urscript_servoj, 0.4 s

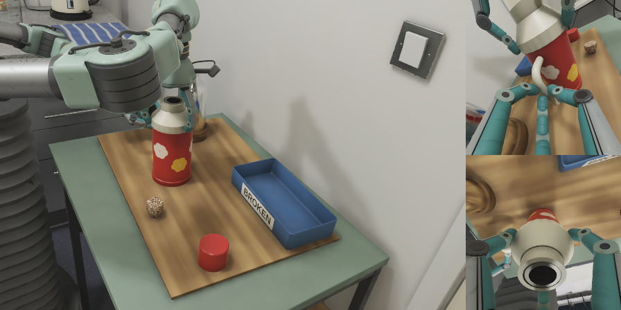R joints 106 50 -95 102 -118 116 -25, 488 -277 177, 1 0 -100, -77 -63 0, 92, tips 0 -55 146, 46 25 146, -48 28 147. L joints 66 20 -85 105 42 -24 129, 498 -174 107, 30 -91 -27, -95 -31 0, 11, tips 0 15 146, 14 -7 145, -8 -6 145. Torso joints 314. Base. Camera 83 -1006 622, 53 65 -54, 81 -57 11
servoj([1.8534, 0.8680, -1.6642, 1.7870, -2.0541, 2.0261, -0.4431]) # right
rq_move(90) # right
set_thumb([0.000, -0.055, 0.146]) # right
set_index([0.046, 0.025, 0.146]) # right
set_middle([-0.048, 0.028, 0.147]) # right
servoj([1.1474, 0.3555, -1.4861, 1.8336, 0.7244, -0.4267, 2.2513]) # left
rq_move(235) # left
set_thumb([0.000, 0.015, 0.146]) # left
set_index([0.014, -0.007, 0.145]) # left
set_middle([-0.008, -0.006, 0.145]) # left
set_torso([0.314])
set_base([0.000, 0.000, 0.0000])

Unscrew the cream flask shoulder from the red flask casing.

servoj([1.9300, 0.8578, -1.7759, 1.7816, -1.9563, 1.9335, -1.4340]) # right
rq_move(117) # right
set_thumb([0.000, -0.020, 0.139]) # right
set_index([0.003, 0.000, 0.130]) # right
set_middle([-0.003, 0.005, 0.132]) # right
servoj([1.1482, 0.3566, -1.4860, 1.8355, 0.7248, -0.4279, 2.2513]) # left
rq_move(237) # left
set_thumb([-0.001, -0.013, 0.129]) # left
set_index([0.007, 0.009, 0.138]) # left
set_middle([0.004, 0.015, 0.131]) # left
set_base([0.000, 0.000, -0.0003])
